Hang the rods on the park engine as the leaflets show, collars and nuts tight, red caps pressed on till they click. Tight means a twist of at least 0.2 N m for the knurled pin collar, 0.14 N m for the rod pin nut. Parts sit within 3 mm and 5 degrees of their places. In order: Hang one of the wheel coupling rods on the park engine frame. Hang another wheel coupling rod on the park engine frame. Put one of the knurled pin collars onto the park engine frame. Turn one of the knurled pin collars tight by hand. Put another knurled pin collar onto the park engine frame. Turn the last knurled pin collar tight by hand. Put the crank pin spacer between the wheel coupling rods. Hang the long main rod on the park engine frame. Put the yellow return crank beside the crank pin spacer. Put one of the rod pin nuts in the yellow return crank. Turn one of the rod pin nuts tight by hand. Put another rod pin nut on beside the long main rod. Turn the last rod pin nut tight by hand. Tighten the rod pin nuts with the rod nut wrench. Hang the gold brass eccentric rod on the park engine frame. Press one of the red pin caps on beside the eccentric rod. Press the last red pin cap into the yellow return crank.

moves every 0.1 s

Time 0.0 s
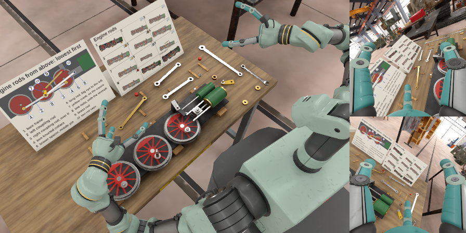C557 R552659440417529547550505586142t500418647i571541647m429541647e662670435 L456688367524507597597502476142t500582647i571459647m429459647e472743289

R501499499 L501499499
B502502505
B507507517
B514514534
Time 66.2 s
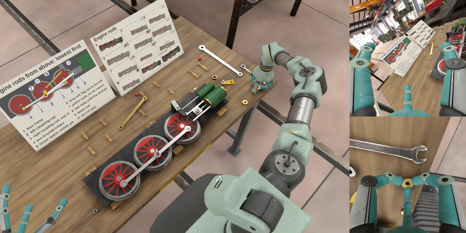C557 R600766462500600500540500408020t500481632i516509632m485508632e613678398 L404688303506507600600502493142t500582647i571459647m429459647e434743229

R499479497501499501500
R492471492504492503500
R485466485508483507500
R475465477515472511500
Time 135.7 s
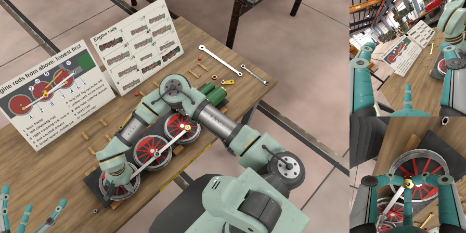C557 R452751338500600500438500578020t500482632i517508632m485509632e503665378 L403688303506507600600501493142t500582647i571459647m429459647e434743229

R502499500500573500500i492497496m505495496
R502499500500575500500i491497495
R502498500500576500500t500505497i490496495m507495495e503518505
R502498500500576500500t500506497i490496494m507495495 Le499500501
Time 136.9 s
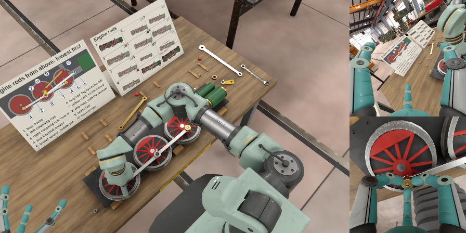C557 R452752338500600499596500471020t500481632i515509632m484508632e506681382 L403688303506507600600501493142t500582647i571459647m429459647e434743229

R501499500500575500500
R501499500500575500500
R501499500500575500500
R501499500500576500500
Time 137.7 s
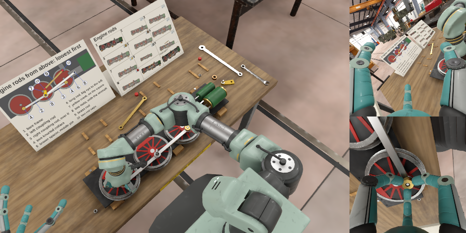C557 R452752338500600500481500402021t500481632i516509632m484509633e507692381 L403688303506507600600501493142t500582647i571459647m429459647e434743229

R502498500500478500500t500496500i502502500m497501500
R501499500500459500500t500496500i503502500m497501500e499492501
R501499500500443500500m498501500
R501499500500433500500m498501500
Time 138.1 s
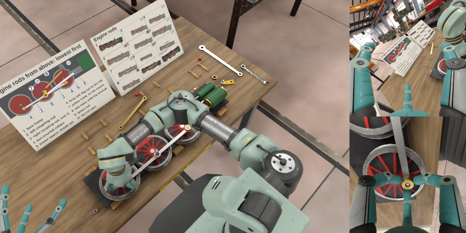C557 R452752338500600500517500401029t500477632i519511632m480510633e507689381 L403688303507507600600501493142t500582647i571459647m429459647e434743229

R501498500500428500500m499501500
R502498500500427500500i501500500
R502498500500427500500m500501500
R502499500500427500500
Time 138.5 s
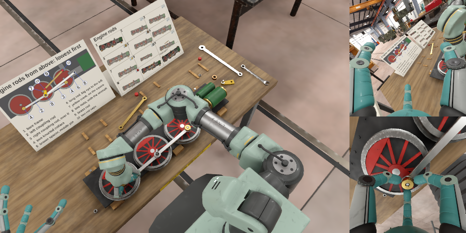C557 R452752338500600500577500437030t500476632i520511632m480511633e506682382 L403688303506507600600501493142t500582647i571459647m429459647e434743229

R501499500500426500500
R501499500500426500500
R501498500500426500500
R502498500499427500500
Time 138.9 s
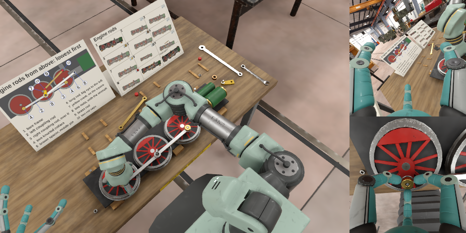C557 R452752338500600500597500525031t500476632i520511633m480511633e505676381 L403688303506507600600501493142t500582647i571459647m429459647e434743229

R502498500499427500500
R502499500500427500500
R501499500500426500500e497488496
R501499500500426500500
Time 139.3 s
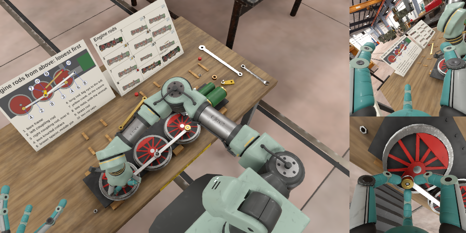C557 R452752338500600500547500588031t500476632i520511633m480511633e504670380 L403688303506507600600501493142t500582647i571459647m429459647e434743229

R501499500500426500500
R502498500500427500500
R502498500500427500500
R502498500500426500500
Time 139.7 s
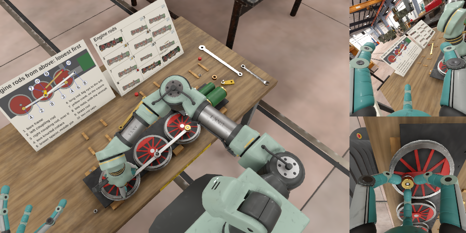C557 R452752338500600500477500597031t500476632i520511633m480511633e503666378 L403688303507507600600501493142t500582647i571459647m429459647e434743229

R501499500500429500500t500504500i496498500m504498500
R501499500500444500500t500505500m505498500
R501499500500463500500t500505500i496498500
R502498500500481500500t500504500i496498500m505497500
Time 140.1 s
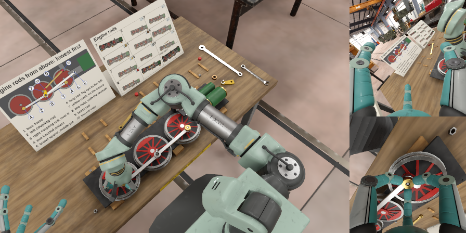C557 R452752338500600500415500553023t500481632i517510633m483510633e502663377 L403688303506507600600501493142t500582647i571459647m429459647e434743229

Rt500499500i499499499m501499499
Rt500501498i496497497m504498497
Rt500504496i493495494m508496494
Rt500506497i491494494m509495494
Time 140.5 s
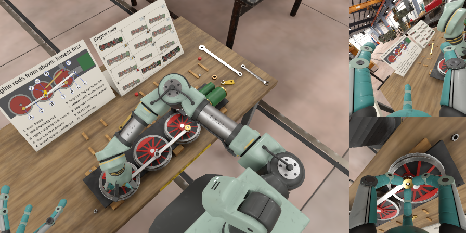C557 R452752338500600500412500547021t500482631i516510632m485509632e502663377 L403688303506507600600501493142t500582647i571459647m429459647e434743229

Rt500504498i493495495m507496495
R502498499500506500500i492495495m508496495
R502498499500517500500t500504498
R502498499500534500500
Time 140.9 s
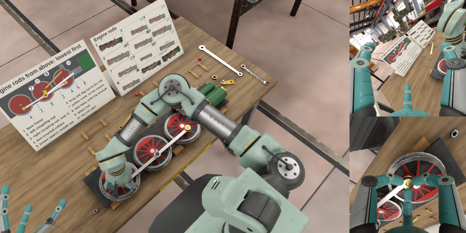C557 R452752338501600500417500556020t500482631i516510632m485509632e502663377 L403688303506507600600501493142t500582647i571459647m429459647e434743229

R502498499500552501500e502511504
R501498500500565501500
R501498500500572501500
R501498500500575500500
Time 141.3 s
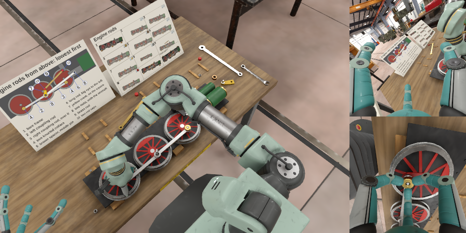C557 R452752338500600500463500593020t500482632i516509632m485509632e503666378 L403688303506507600600501493142t500582647i571459647m429459647e434743229

R501499500500575500500
R501499500500575500500
R501499500500575501500
R501499500500576501500
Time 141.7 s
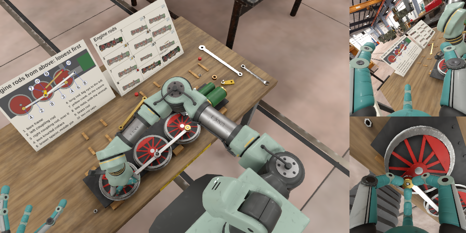C557 R452752338500600500555500584020t500482632i516509632m485509632e504670380 L403688303506507600600501493142t500582647i571459647m429459647e433743229

R501499500500576500500e503519504 Le500500501
R501498501500576500500
R501499501500575500500
R501499501500575500500
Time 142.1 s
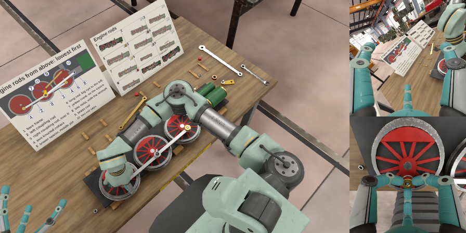C557 R452752337500600500599500514020t500482632i516510632m485509632e505676381 L403688303506507600600501493142t500582647i571459647m429459647e434743229

R501499501500575500500
R501499501500576500500
R501499501500576500500e503523500
R502499501500576500500
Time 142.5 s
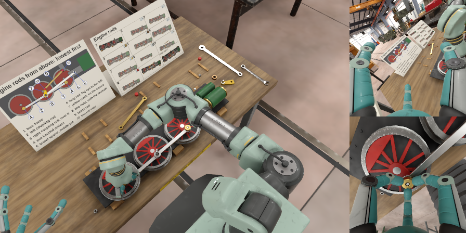C557 R451752337499600500576500435020t500482632i516509632m485509632e506682382 L403688303506507600600501493142t500582647i571459647m429459647e434743229

R502499501500576500500
R502499501500576500500
R502499501500575500500
R502499501500562500500t500502499i495498498m504497498
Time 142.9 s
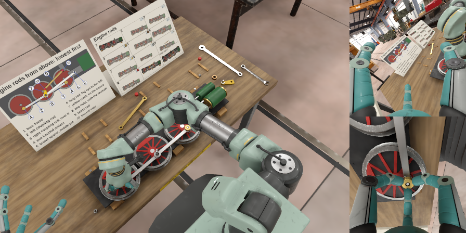C557 R451752337500600500512500401020t500482632i516509632m485509632e507689381 L403688303506507600600501493142t500582647i571459647m429459647e434743229

Rt500499500i499500500m500499500
R503499501500510500500t500498500i501501500m499501500
R503499500500487500500t500497500i503501500m498501500
R502499500500467500500t500496500i503501499m498501499
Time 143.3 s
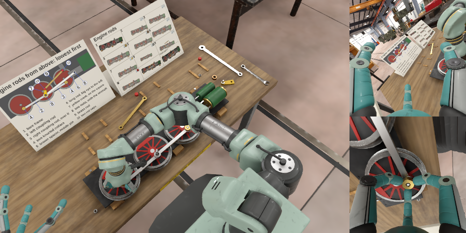C557 R452752338500600501489501401025t500480632i517511633m482510633e507691381 L403688303507507600600501493142t500582647i571459647m429459647e434743229

R502499500500450500500t500497500m498501499
R502499499500437500500
R501498499500430500500
R501498499500427500500m499501500
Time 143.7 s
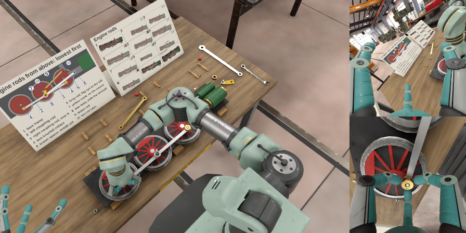C557 R452752338500600500555501417029t500477632i519511632m481511632e506686382 L403688303507507600600501493142t500582647i571459647m429459647e434743229

R501498500500427500500t500500501i501500501e498483500
R502498500500427500500m499500501
R502499500500427500500t500500501
R501499500500426500500
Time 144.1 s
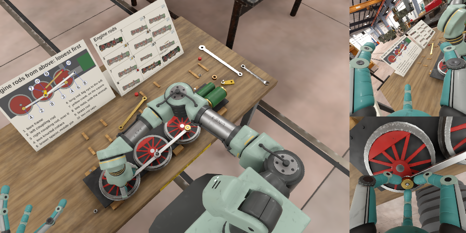C557 R452752338500600500597500474030t500477632i520511633m480512633e506679381 L403688303506507600600501493142t500582647i571459647m429459647e434743229

R501499500500426500500
R501498500500426500500
R502498500500427500500
R502498500500427500500
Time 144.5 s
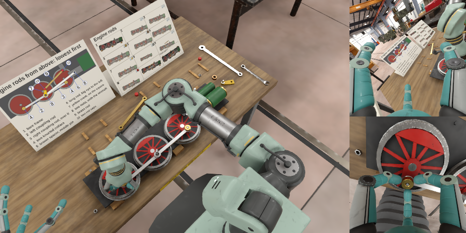C557 R452752338500600500578500562030t500477633i520511633m480512633e504673380 L403688303506507600600501493142t500582647i571459647m429459647e434743229

R502499500500427500500
R501499500500426500500
R501499500500426500500e497491496
R501498500500426500500
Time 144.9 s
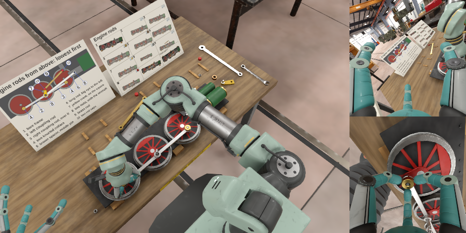C557 R452752338500600500507500600030t500477633i520511633m480512633e503668379 L403688303506507600600501493142t500582647i571459647m429459647e434743229

R502499500500426500500
R501498500500426500500
R502499500500427500500
R501498500500436500500t500505500i495498500m505497500
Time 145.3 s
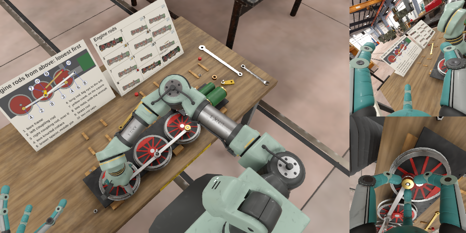C557 R452752338500600500439500579030t500477633i520511633m480512633e502665378 L403688303507507600600501493142t500582647i571459647m429459647e434743229

R502499500500454500500
R502498500500472500500t500505500i495497500
Rt500499500i500500499m505497500
Rt500500499i498498498m502499498
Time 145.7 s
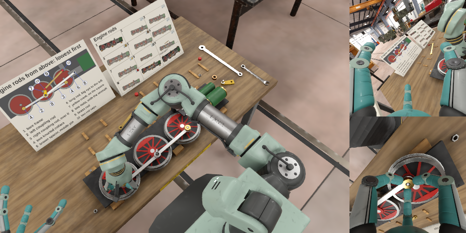C557 R452752338500600500411500546023t500480633i517511633m484509634e502663377 L403688303506507600600501493142t500582647i571459647m429459647e434743229

Rt500503497i495496496m506497496
R501499500t500505497i492495496m507497495
Rt500503498i493496496m505497496
R501498500500502500500t500504498i492495495m507496496
R502498500500512500500t500508496i488493492m511494492
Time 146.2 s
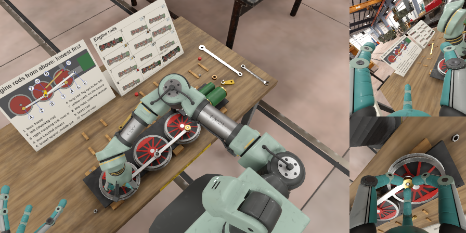C557 R452752338500600500412500547020t500481632i516509632m485508632e502663377 L403688303506507600600501493142t500582647i571459647m429459647e434743229

R502498500500525500500t500509495i486492491m513494491
R502499500500543500500
R502499500500557500500i486493490m513493491
R501499500500566500500
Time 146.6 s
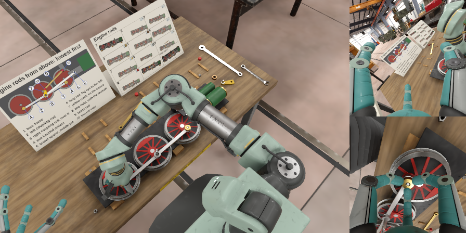C557 R452752338501600500444500583020t500482632i516509632m485508632e502664378 L403688303506507600600501493142t500582647i571459647m429459647e434743229

R501499500500570500500t500509494i485492489m513493490
R501499500500572501500t500511494i483492488m515492489e503516505
R501499500500573501500t500512492i481491486m517491487
R501499500500573500500t500513492i481490485m518490486
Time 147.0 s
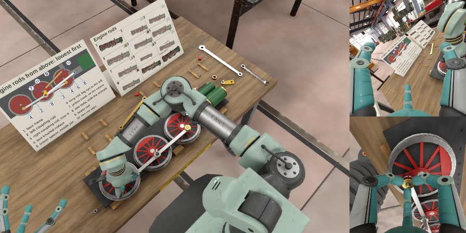C557 R452752337500600500521500598020t500482632i516509632m485508632e503669379 L403688303507507600600501493142t500582647i571459647m429459647e434743229

R501499501500573500500
R501499501500573500500
R501499501500572500500
R502499501500572500500
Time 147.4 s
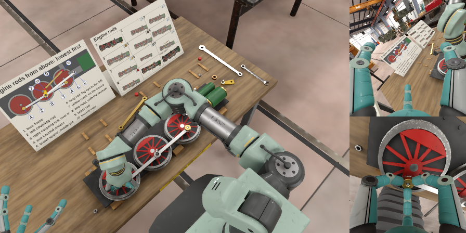C557 R452752337500600499585500552020t500482632i516509632m485508632e504673380 L403688302506507600600501493142t500582647i571459647m429459647e434743229

R502499501500572500500
R502499501500573500500
R502499501500573500500e502520501
R502498501500573500500
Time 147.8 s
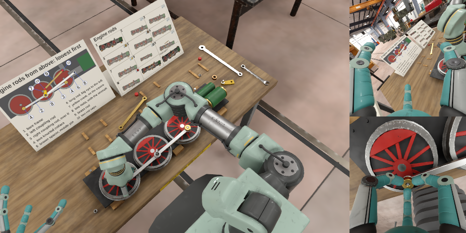C557 R451752337500600499596500473020t500482632i516509632m485508632e505678381 L403688303506507600600501493142t500582647i571459647m429459647e434743229

R502498501500573500500
R502498501500573500500
R502498501500572500500i480491484
R502499501500569500500
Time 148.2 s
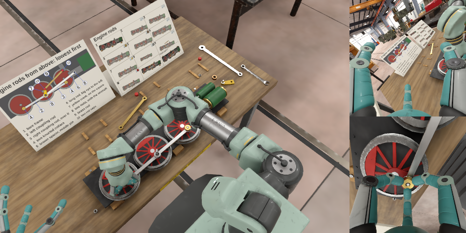C557 R451752338499600500547500412020t500482632i516510632m485508632e506685382 L403688303506507600600501493142t500582647i571459647m429459647e434743229

R502498500500566500500e502522497
R503498500500564500500
R502498500500563500500t500510493i482491486m516491488
R502498500500562500500t500511493i480491485m517490487
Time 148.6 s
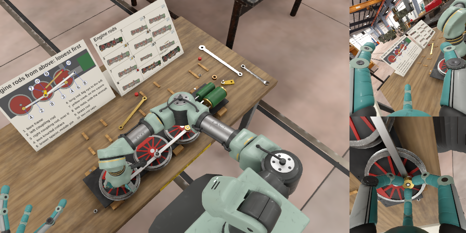C557 R451752338499600500477500403020t500483632i517508633m486510632e507692381 L403688303506507600600501493142t500582647i571459647m429459647e434743229

R502498500500559500500t500512492i479492484m517489486
R502499500500543500500m516486485
Ri476496483
hold
